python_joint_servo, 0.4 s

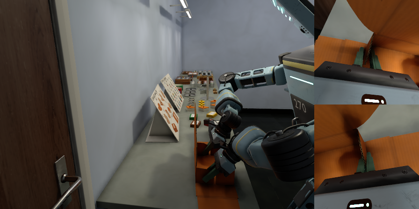R joints 96 34 -114 116 30 -71 102, 472 -134 20, 56 0 -83, 0 -100 -1, 3. L joints 93 30 -110 115 21 -77 104, 485 100 36, 67 -2 -74, -1 -100 2, 18. Torso joints 470. Base. Camera 558 874 552, 14 -95 -27, -99 -13 -4
right.servo_j([1.676, 0.594, -1.981, 2.026, 0.521, -1.244, 1.779])
right.gripper.move(0.003)
left.servo_j([1.617, 0.518, -1.925, 2.012, 0.364, -1.341, 1.819])
left.gripper.move(0.018)
torso.move(0.470)
base.move(0.000, 0.000, 0.000)

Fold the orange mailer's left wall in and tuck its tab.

right.servo_j([1.661, 0.591, -1.990, 2.020, 0.474, -1.254, 1.803])
right.gripper.move(0.000)
left.servo_j([1.715, 0.627, -1.859, 2.166, 0.569, -1.315, 1.758])
torso.move(0.469)
